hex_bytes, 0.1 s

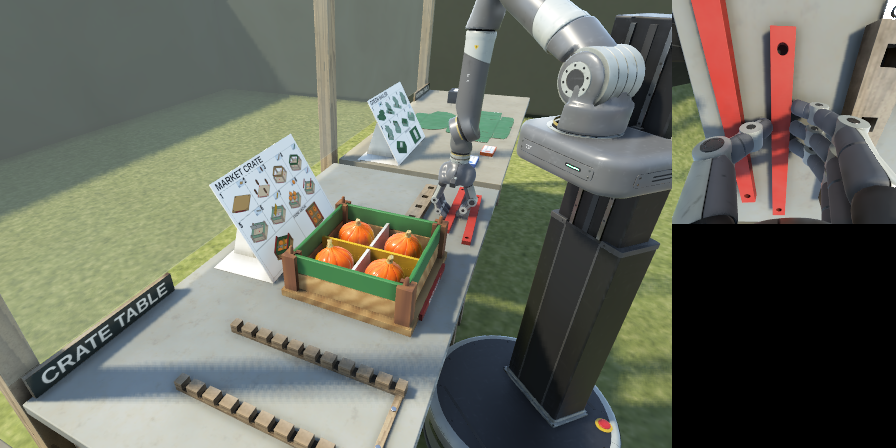R 372 654 1194, -2 100 1, -90 -2 44, 21, tips 0 -28 175, 30 17 177, 0 17 178, -30 18 177. Base. Camera 677, -1 51 86, 100 2 0

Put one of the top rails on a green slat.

7FF8017F3800800800F53800800800800800800800800800800800800800800800
